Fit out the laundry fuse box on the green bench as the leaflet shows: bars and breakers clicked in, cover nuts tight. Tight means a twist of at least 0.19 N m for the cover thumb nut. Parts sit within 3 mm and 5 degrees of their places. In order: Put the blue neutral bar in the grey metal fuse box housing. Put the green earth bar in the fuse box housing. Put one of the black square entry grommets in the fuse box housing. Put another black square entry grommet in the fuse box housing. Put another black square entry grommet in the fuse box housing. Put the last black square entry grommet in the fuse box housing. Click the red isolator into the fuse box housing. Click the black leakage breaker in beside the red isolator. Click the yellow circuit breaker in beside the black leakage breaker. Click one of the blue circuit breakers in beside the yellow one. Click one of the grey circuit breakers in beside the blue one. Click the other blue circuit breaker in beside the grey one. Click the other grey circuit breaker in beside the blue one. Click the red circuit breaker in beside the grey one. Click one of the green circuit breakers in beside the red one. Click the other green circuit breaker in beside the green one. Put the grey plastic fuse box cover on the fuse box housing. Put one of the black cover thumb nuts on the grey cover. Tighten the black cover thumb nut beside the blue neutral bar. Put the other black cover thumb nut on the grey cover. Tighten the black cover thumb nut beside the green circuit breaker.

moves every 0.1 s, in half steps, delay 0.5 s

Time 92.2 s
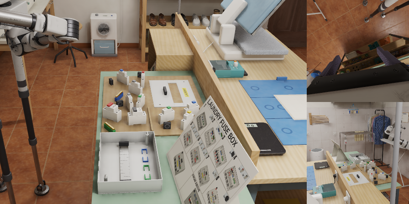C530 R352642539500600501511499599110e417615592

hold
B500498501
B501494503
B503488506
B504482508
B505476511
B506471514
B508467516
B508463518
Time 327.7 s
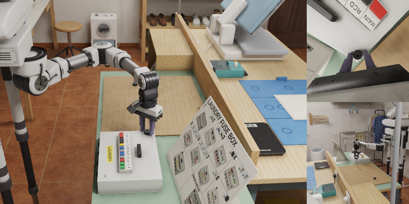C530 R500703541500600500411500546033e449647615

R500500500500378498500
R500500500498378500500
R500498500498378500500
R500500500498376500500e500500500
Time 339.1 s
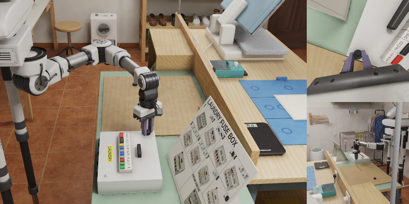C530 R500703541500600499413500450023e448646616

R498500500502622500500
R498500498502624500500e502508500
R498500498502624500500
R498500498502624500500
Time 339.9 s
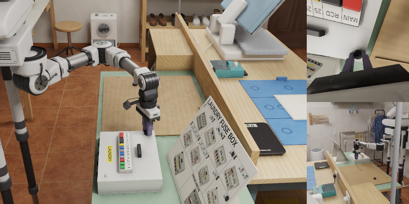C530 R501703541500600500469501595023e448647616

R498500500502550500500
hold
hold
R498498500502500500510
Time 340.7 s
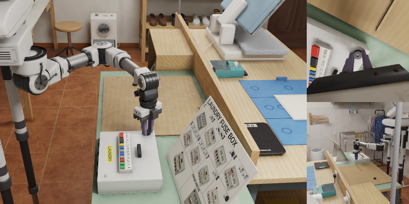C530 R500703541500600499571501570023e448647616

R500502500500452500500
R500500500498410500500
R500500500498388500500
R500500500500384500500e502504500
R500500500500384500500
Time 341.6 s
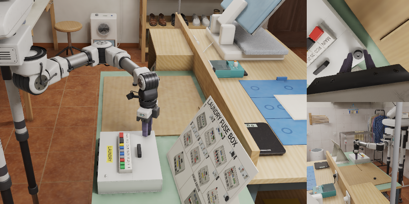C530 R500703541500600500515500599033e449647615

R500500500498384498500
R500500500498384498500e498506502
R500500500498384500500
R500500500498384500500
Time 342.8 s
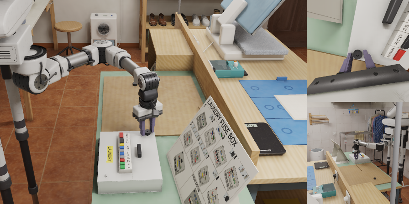C530 R500703541500600500429500429033e449646615

hold
hold
hold
R500500500500500500467
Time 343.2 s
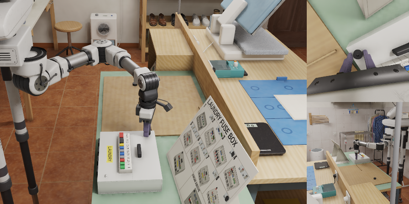C530 R500703541500600500495500400033e449645615

hold
hold
hold
hold
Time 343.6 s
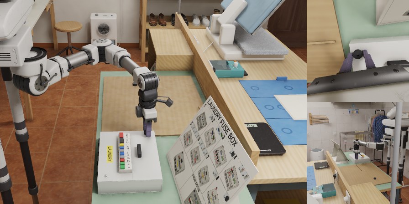C530 R500703541500600500526500403033e449644615

hold
R500500500500526500500e502510500
R500500500500574500500
R500500500500608502500
R500500500502620502500
R500500500502622500500e500508500
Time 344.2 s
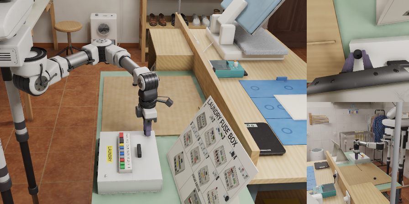C530 R500703541500600500526500403025e449644615

R500500498502622500500
R500500498502622500500
R500500498502622500500
R500500498502622500500
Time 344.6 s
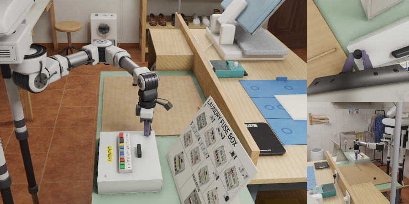C530 R500703541500600500471500404025e449645616

R500500498502622500500
R498500498502610500500e502508500
R498500498500586500500
R498500498500566500500
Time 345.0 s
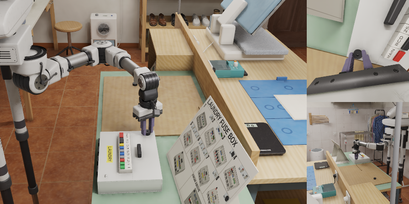C530 R500703542500600500408500461025e449646616

R498500498500558500500
R500500500500546500500
hold
R500500500500508500500
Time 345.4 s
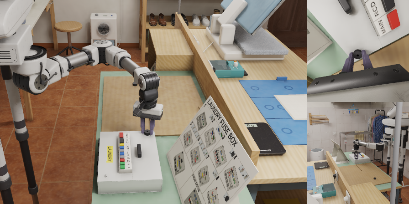C530 R501703542500600500406500533025e449646615

hold
hold
R500500500502518500500
R500500500502534500500
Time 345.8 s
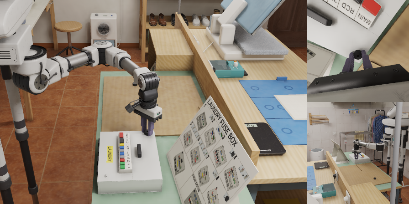C530 R500703541500600500429500570023e449647616

R500500500500540500500
R500500500500538500500
R500500500500526500500
R500500500500514500500
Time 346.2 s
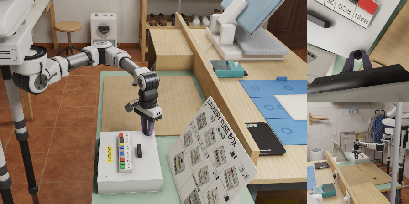C530 R500703541500600500430500571023e449647615

hold
hold
R500500500500502500513
hold
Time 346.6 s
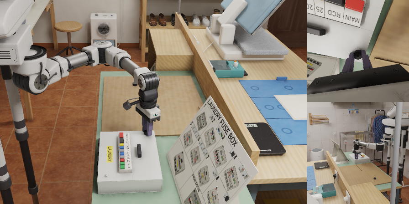C530 R500703541500600500450500587023e449646616

hold
hold
hold
hold
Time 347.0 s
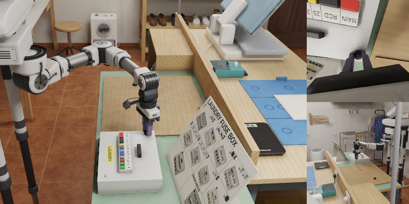C530 R500703541500600500452500588023e449646615

R500484500
R498464502
R497440514500500500503
R495428533
R490446567
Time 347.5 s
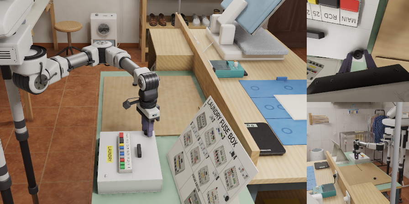C530 R500703541500600500453500588036e449646615

R485474600500498500500e432500546
R482494626500496500500
R481500636500494500500
R479500641502492502500
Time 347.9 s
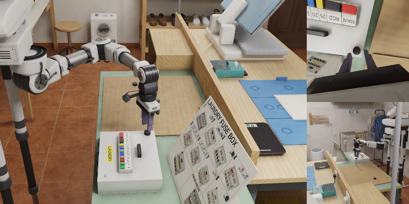C530 R500692545500600500453500588036e446641617

R479500641502490502500
R481500640500488500500
R481500638500488500500
R481498638502488500500
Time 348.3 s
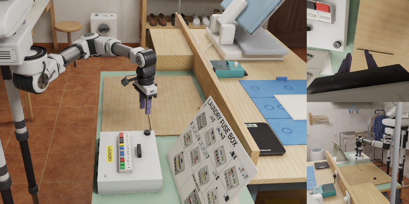C530 R496689569500600499451501587039e429642628

R481500638502486500500
R479500641502486500500e448508507
R479500641500488500500
R481498638500490500500
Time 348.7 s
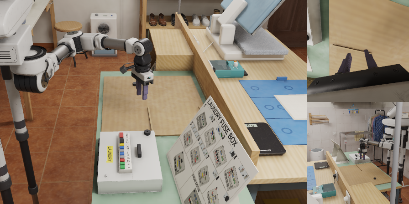C530 R492689598500600499444501583039e411643634

R481496638502490500500
R479500639502492500500
R481500638502494500500
R483508624502496500500
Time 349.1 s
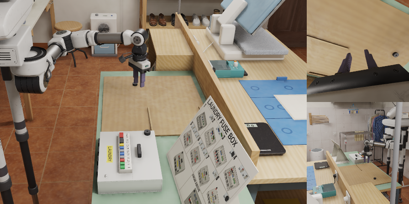C530 R488689627500600499437501577039e399644636

R488520604
R492550569502498500500
R497576536
R501582514
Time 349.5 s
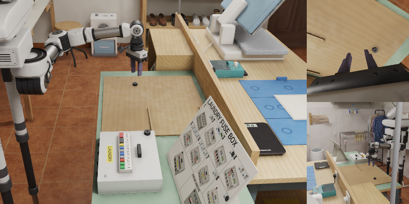C530 R484689656500600499432501573039e396643636

R502570504
R502540500
R500516498
hold
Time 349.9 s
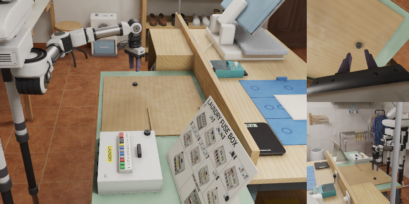C530 R481698672500600499431501572039e399647636

hold
R502500500
hold
hold
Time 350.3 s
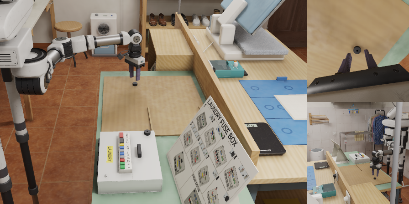C530 R481708672500600500431500572039e398652636

hold
R500510500
R502522498
R502532498
R502532498
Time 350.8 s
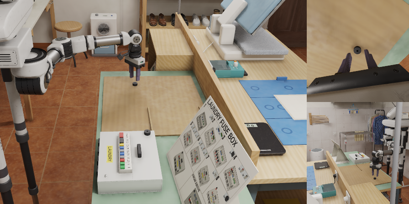C530 R482708672500600500431500572039e398652636

R500526500
R500518500
R500510500
hold
hold
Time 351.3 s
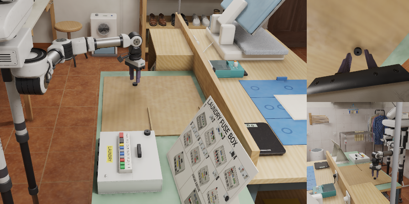C530 R482713672500600500431500572039e399655636

R500500500
hold
hold
R500500500500500500461
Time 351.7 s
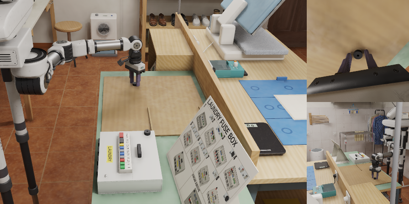C530 R482716672500600500431500572039e399656636

hold
hold
hold
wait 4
R500484500
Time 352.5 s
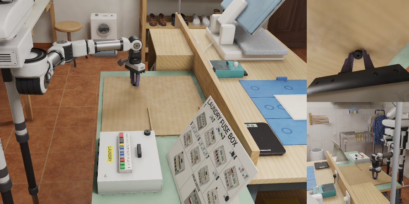C530 R482716672500600500431500572024e399656636

R500462500
R500426500
R500400496
R499390484500494502500
R497402468500486502500
R494438432500472500500
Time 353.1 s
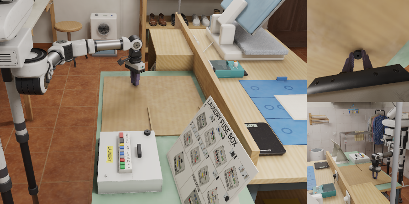C530 R482713672500600500431500572024e399654636

R490474396498454500500
R490494370498440500500e462506502
R489500358498430498500
R489504354498426498500
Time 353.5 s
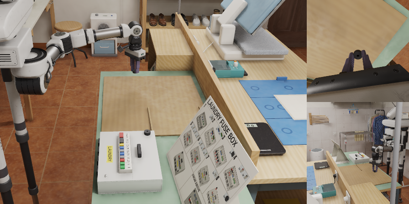C530 R482692669500600500428500569024e398643636

R488504352496424500500
R488502352496424500500
R488502352498424500500
R488502352498424498500
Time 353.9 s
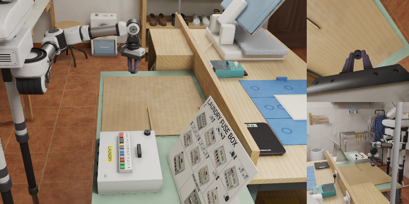C530 R480688644500600501407500535024e390642637

R488502350498424498500
R490502352498424498500
R488502352496424500500
R488502352496424500500
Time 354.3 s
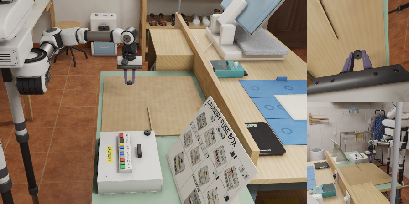C530 R477688614500600501402500482024e391640636

R488502350498424498500
R490502350498424498500
R490502350498424498500e614456451
R490500352496424500500e617454437
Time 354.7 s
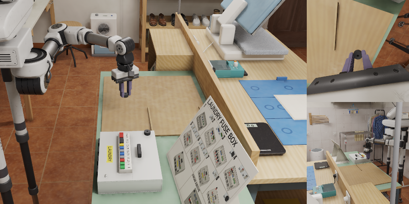C530 R475688584500600501425501433024e401634635

R488500352496426500500e624470424
R488500350498424498500e629488416
R488500350498424498500e632510403
R488500352498424498500e620502388
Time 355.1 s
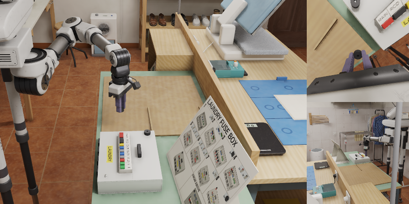C530 R472688553500600501471501404024e422624627

R488500352496424500500e609510379
R488498352498426500500e594500367
R489502356498428500500e573488361
R490512370498438498500e552484371
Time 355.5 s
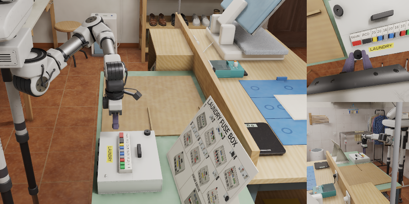C530 R470688523500600501525501403024e448620610

R492526392498452498500
R496544430498470500500
R499554466498484500500
R501540490
